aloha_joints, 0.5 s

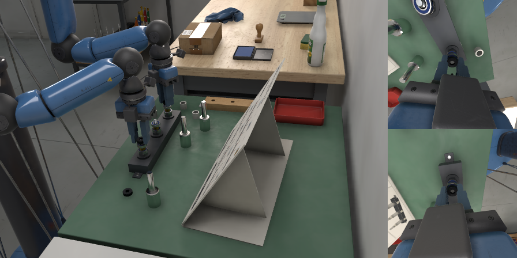R joints -37 -1 107 0 -107 127, 355 -6 92, 0 0 -100, -100 -1 0, 23. L joints 0 -11 117 0 -106 -127, 363 214 92, 0 0 -100, -80 60 0, 23. Torso joints 761. Base. Camera 744 -810 669, -23 81 -54, 97 24 -7
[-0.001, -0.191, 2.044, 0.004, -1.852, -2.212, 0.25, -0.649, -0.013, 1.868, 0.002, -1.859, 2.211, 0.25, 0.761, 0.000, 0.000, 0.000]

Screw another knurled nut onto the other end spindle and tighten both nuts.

[0.000, -0.192, 2.039, 0.001, -1.843, -2.913, 0.35, -0.646, -0.012, 1.861, 0.005, -1.852, 2.912, 0.41, 0.761, 0.000, 0.000, 0.000]
